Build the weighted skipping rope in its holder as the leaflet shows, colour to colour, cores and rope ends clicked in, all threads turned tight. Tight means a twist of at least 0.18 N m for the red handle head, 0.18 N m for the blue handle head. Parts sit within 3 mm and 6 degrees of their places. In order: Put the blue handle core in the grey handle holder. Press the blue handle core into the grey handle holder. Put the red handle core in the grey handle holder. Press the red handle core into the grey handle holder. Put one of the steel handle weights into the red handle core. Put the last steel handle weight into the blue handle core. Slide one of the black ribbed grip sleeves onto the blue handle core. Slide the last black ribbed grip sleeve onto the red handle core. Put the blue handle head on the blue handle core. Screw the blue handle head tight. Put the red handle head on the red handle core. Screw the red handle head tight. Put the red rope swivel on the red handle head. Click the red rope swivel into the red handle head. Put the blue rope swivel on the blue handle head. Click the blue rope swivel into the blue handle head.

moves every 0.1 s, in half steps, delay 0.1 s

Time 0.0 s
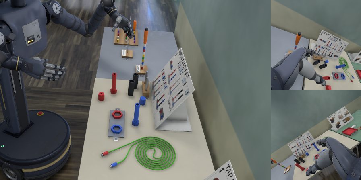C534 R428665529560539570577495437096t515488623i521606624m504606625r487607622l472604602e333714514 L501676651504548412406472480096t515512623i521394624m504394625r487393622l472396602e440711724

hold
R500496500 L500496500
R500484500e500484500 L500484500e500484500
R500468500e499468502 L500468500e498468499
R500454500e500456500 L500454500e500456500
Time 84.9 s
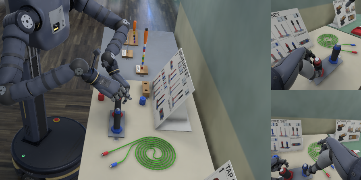C534 R498685510530585544587495451071t515488623i515605624m506543574r490541566l478539560e389679491 L500723549485587454404499528026t515482624i515425626m506457574r490460566l478461560e499671658

R495502503507504506500
hold
hold
hold
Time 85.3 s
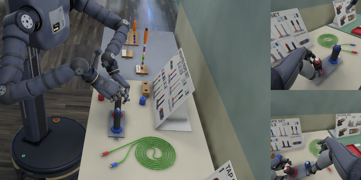C534 R497685510528584547586500448071t515488623i515605624m506543574r490541566l478539560e389679491 L500723549485587454404499528026t515482624i515425626m506457574r490460566l478461560e499671658

R509500519t500508501i500492501 L503478511t500504500i500496500
R522504541t500511501i500488501 L508454525
R535512563t500513501i500488501 L513432545500502500500e521456545
R541520577t500512500i500487500 L518426563500504500500e522446564
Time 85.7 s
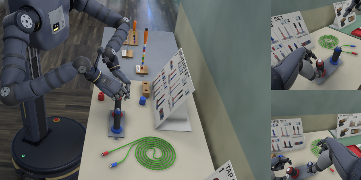C534 R501686518528584547586500448054t515499624i515593625m506543574r490541566l478539560e395682493 L502715554485587454404499529031t514485624i515422626m506457574r490460566l478461560e501666663

R544530584t500512500i500487500 L522434580500508500500i500499500e516448587
R544538584t500503500i500499500 L525450594500510500500e507452605
R542546582t501512500i501490500m500500499r500500499l501500499 L525460600500512500500
R541550579t500502500i500497500m500500499r500499500 L526466604502514501500
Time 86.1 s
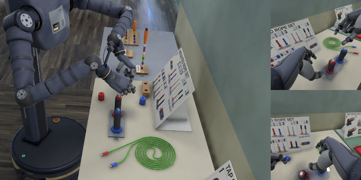C534 R512695538528584547586500449034t515513625i515580626m506543574r490540566l479539559e406689502 L507702576482588455407500536032t514486624i515421626m506457574r490460566l478461560e503656684

R539554577t500503500m500501500 L526466604502514501500
R538558574m500500501 L526468604501514498500e464452610
R537564572 L526468604501514498500e455450604
R537566570r500501500 L526470604500512500500e446454599
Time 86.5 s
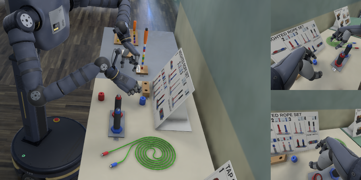C534 R520708553528584547586500449034t515513625i515580625m506544575r490540566l479539559e414696514 L512696598479588458411501545032t514486624i515421626m506457574r490460566l478461560e495646708

R536570568 L524470602500512500500e441460590
R532572565 L522472595502510501500e442462578
R530572558 L519476576502508501500
R528566551 L513484551500506500500
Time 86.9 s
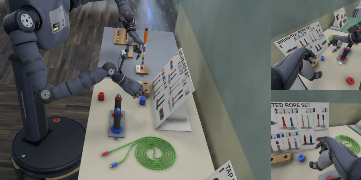C534 R526722565528584547586500449034t515513625i515580625m506544575r490540566l479539559e418701525 L516691615477588459413500550032t514486624i515421626m506457574r490460566l478461560e483639724

R519552536 L508492525
R512536524
R507518512
R503508505
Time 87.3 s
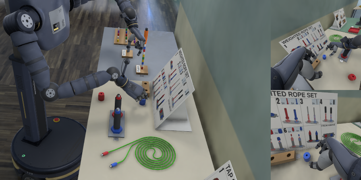C534 R529730572528584547586500449034t515513625i515580625m506544575r490540566l479539559e420704532 L517690619476588459414501551032t514486624i515421626m506457574r490460566l478461560e481638727

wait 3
R500500500
hold
hold
R506516510
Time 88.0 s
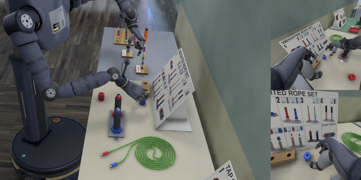C534 R529730572528584547586500448034t515513625i515580625m506544575r490540566l479539559e420704532 L517690619476588459414500551032t514486624i515421626m506457574r490460566l478461560e481638727

R511534520
R514544526
R514546526e510502523
R513542522
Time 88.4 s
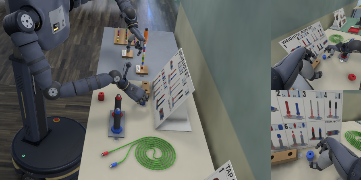C534 R532739577528584547586500449034t515513625i515580625m506544575r490540566l479539559e422705537 L517690619476588459414500551032t514486624i515421626m506457574r490460566l478461560e481638727

R512532518t500504500i500496500
R507520512t500505500i500495500
R502510507t500505500i500495500
Rt500505500i500495500
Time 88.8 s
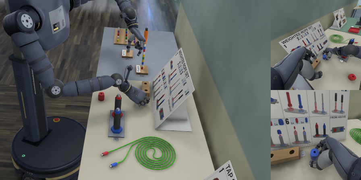C534 R534744579528584547586500449026t515518625i515575625m506543575r490540566l479539559e423705540 L517690619476588459414500551032t514486624i515421626m506457574r490460566l478461560e481638727

R500502500t500504500i500495500
Rt500504500i500495500
Rt500505500i500495500
Rt500505500i500495500
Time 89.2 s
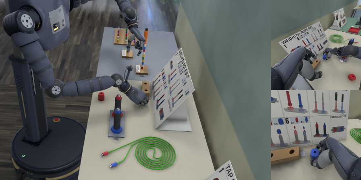C534 R534744579528584547586500448020t515522625i515570626m506543575r490540566l479539559e423705540 L517690619476588459414500551032t514486624i515421626m506457574r490460566l478461560e481638727

Rt500501500i500499500
Rt500505499i501495499m500500499r500500499
Rt500510497i501490497m500500497r500500497l500500498
Rt501513497i502487497
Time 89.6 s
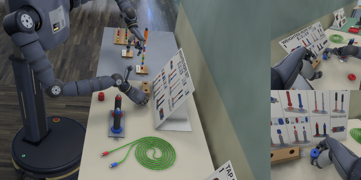C534 R534744579528584547586500448017t515524624i515569625m506543573r491540564l479539558e423705540 L517690619476588459414500551032t514486624i515421626m506457574r490460566l478461560e481638727

Rm500500497r500500497l500500497
R500496500t501513497i501487497m500500497r499500497
R499478498m500500497l501501498
R497456495500498500500i501488497m500500497r500500497l501501498
